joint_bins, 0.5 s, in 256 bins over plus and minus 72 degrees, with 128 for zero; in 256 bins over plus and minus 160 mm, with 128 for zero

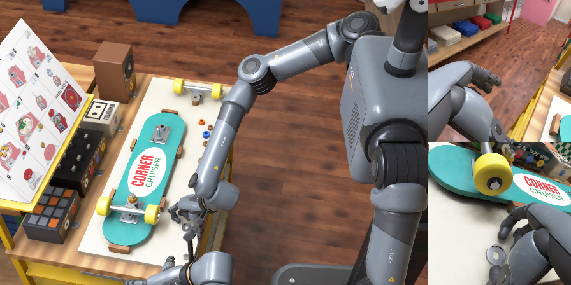R joints 65 13 -91 66 -145 74 -54, 529 43 19, 7 13 -99, 77 -63 -3, 24, tips 17 19 108, 26 74 109, 6 44 75, -13 40 67. L joints -3 36 4 97 -136 45 -124, 590 289 165, 38 -61 -69, -76 -63 14, 96, tips 17 13 122, 29 -106 123, 6 -107 125, -18 -107 121. Torso joints 778. Camera 410 937 1313, 3 -69 -72, -100 -6 1

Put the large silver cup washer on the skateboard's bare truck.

128 127 128 127 128 127 128 64 128 128 128 128 128 128 128 128 128 128 128 128 128 128 128 128 128 128 128 255 128 128 128 128 128 128 128 128 128 128 128 128 128
